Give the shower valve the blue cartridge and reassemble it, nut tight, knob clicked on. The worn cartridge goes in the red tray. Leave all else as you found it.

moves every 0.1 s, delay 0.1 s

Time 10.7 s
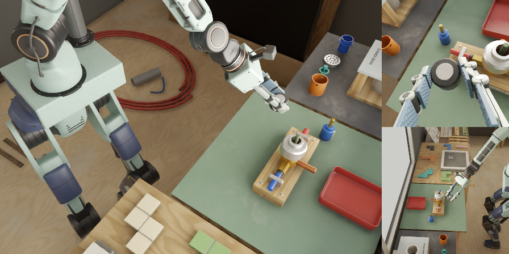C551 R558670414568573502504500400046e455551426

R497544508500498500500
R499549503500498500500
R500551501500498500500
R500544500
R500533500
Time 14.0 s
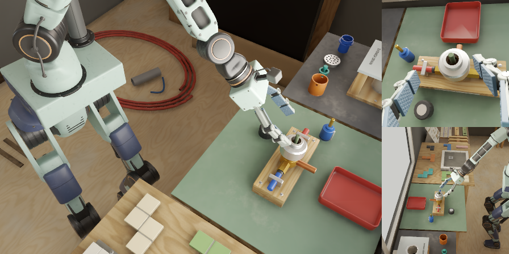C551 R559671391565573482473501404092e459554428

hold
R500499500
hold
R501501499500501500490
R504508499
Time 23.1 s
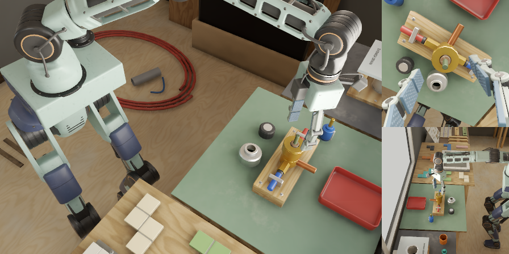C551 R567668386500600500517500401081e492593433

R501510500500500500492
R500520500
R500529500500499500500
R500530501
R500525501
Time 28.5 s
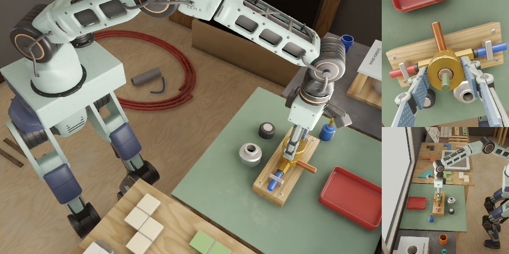C551 R567683386500600500443500418054e486586410

hold
R500501500
R500501500500504500500
R500500500500524500500
R500500500500544501500
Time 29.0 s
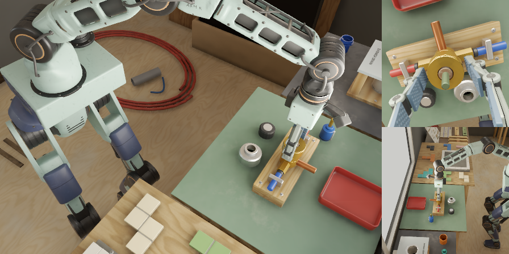C551 R567683387500600500442500419066e486586411

R500500500500553501500
R500501500500554500500
R500501500500556500500
R500500500500555500500e504502513
R500500500500554500500
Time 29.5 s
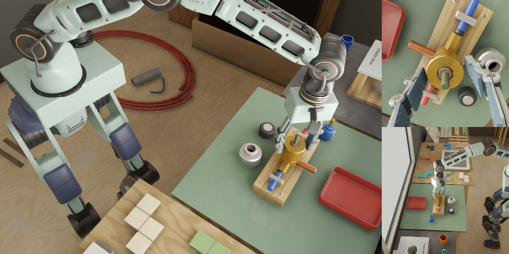C551 R567683387500600500400500501066e488587415

R500500500500554500500
R500500500500555501500
R500500500500555501500
R500500500500554500500
R500500500500555500500e503504512
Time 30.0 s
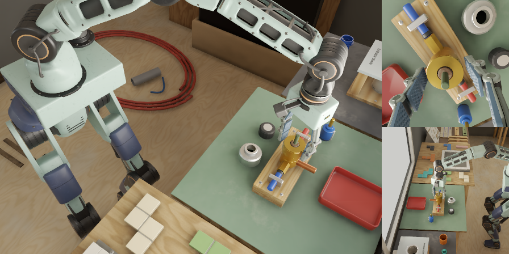C551 R567683387500600500449500586066e490588421

R500500500500555500500
R500500501500555501500
R500500500500555501500
R500500499500554500500
R500500500500555500500
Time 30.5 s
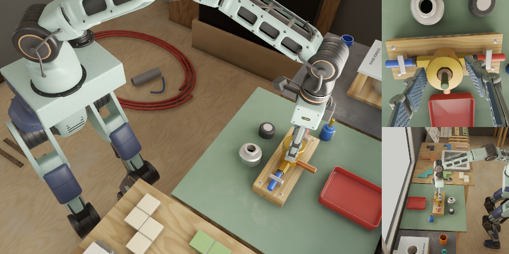C551 R567683387500600500549500587066e491591426

R500500500500554500500e504506510
R500500500500554500500
R500500500500555501500
R500500499500555501500
R501501500500552500500
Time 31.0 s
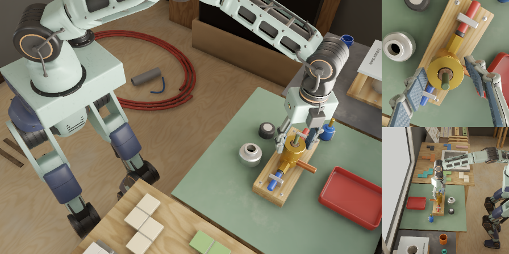C551 R567683387500600500600500502066e493594430

R500500501500539500500
R499500500500525500500e502504506
R500500500500511500500
R500500500500503500500
hold
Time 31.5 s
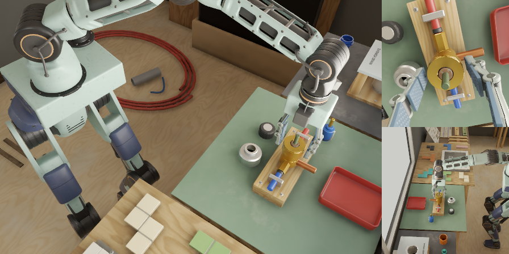C551 R567683387500600500582500443066e494596433

R500500500500500500460
R500500500500500500460
R500500500500500500460
R500500500500500500460
R500500500500500500490
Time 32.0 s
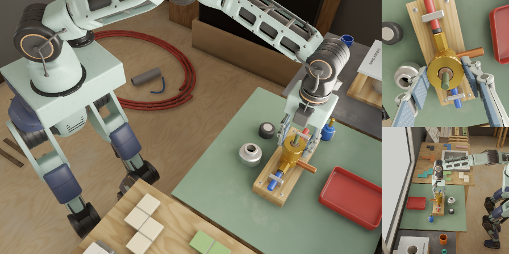C551 R567683387500600500582500443055e494596433

R500500500500500500490
R500500500500498500490
R500499500500492500500
R500499500500483500500
R500499500500467500500
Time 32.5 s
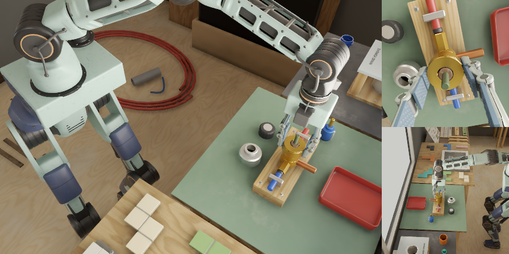C551 R567683387500600500585500447054e494596432

R500499500500452500500
R500499500500446499500
R500499500500445499500
R500499500500445499500e498495495
R500499500500445499500
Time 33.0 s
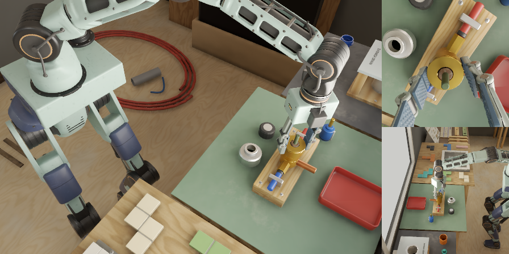C551 R567683387499600500596501529054e492592429

R501499500500445499500
R501499500501445499500
R501499500501445499500
R501499500501446499500
R501499500501446499500e497496493
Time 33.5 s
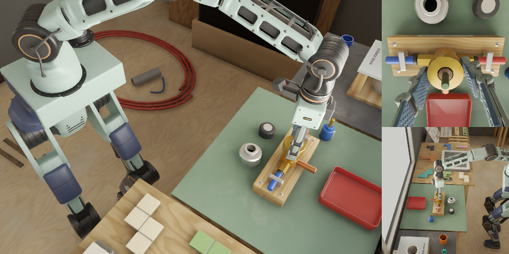C551 R567683387499600499524501597054e491590425

R501499500501445499500
R501499501501445500500
R501499501501445500500
R501499501501445500500
R501499501501445500500
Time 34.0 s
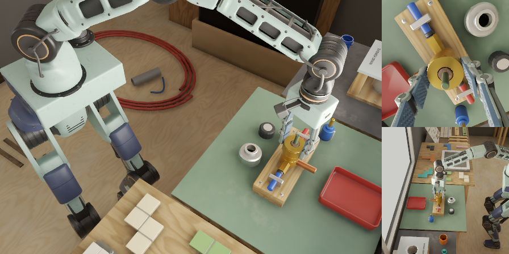C551 R567683386500600499429501570054e489588420

R500500501501445500500
R500500501501444500500e498499491
R500500501501445500500
R500500501501445501500
R500500501501445501500
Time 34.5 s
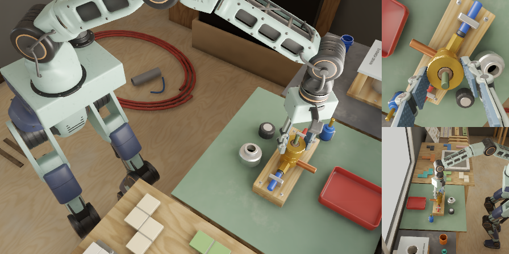C551 R567683386501600499403500474054e487586415

R500500501501448501500
R500500501501468501500
R500500501500490500500
R500500501500498500500
hold
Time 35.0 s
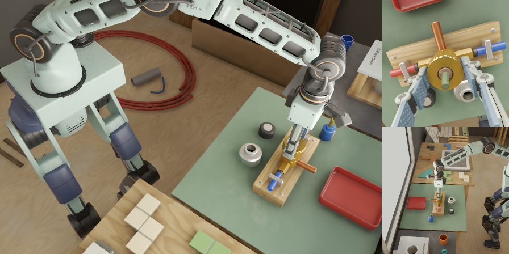C551 R567683386500600500443500418054e486586410

hold
R500500501500501500512
hold
hold
hold
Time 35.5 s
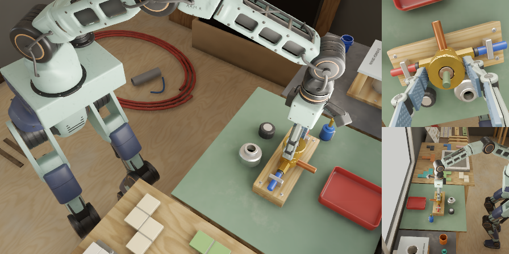C551 R567683387500600500443500418067e486586410

R500500499500504500500
R500500499500523500500
R500500500500543501500e504502511
R500500501500553501500
R500500501500555500500
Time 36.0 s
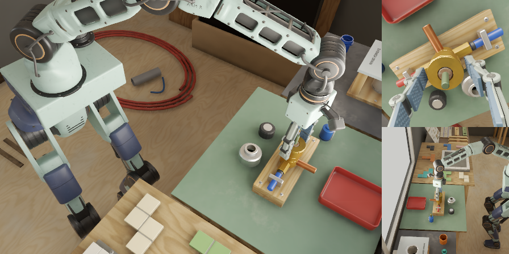C551 R567683387500600500419500441066e487586412

R499501499500556500500
R500500499500555500500
R500500500500554500500e504503512
R500500500500555501500
R500500501500554501500
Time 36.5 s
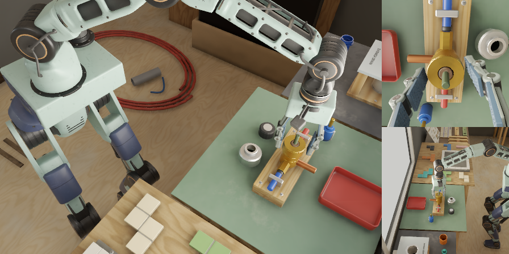C551 R567683387500600500409500541066e488587418

R500500500500554500500
R500500500500555500500
R500500500500555500500
R500500499500555501500e504506511
R500500500500555501500
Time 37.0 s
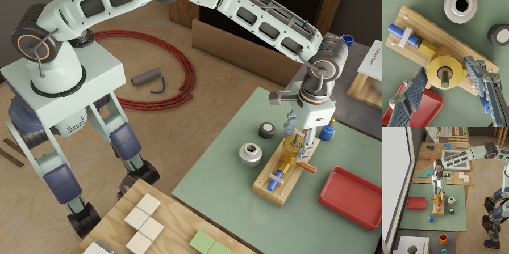C551 R567683387500600500489500599066e490589423

R500501500500555501500
R500500500500554500500
R500500500500554500500
R500500500500554500500
R500500500500555501500e504508509
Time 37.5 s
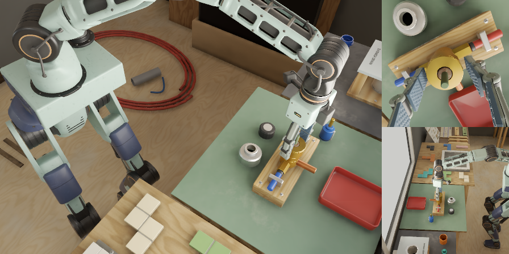C551 R567683387500600500580500561066e492591427

R500500500500555501500
R500501500500555500500
R500500500500552500500
R500500500500540500500
R500500500500525500500
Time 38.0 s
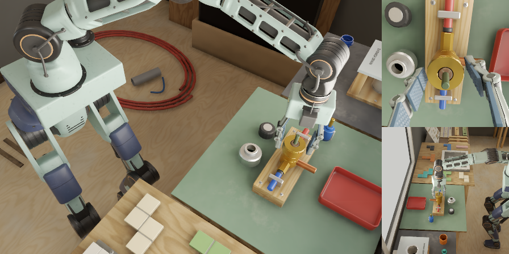C551 R567683387500600500593500463066e493594431

R500500500500512500500
hold
hold
R500500500500499500460
R500500500500500500460
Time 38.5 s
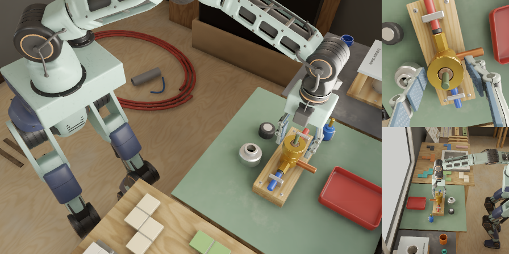C551 R567683387500600500582500443066e493595432

R500500500500500500460
R500500500500500500460
R500500500500500500490
R500500500500500500490
R500500500500498500490
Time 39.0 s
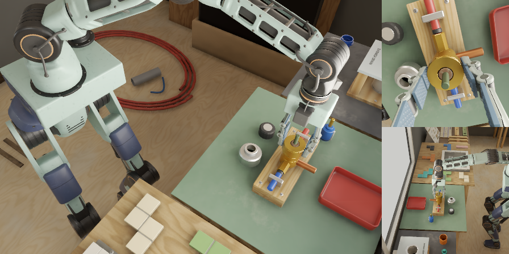C551 R567683387500600500582500443054e493595432

R500499500500492500500e501502502
R500499500500483500500
R500499500500467500500
R500499500500452500500
R500499500500446500500
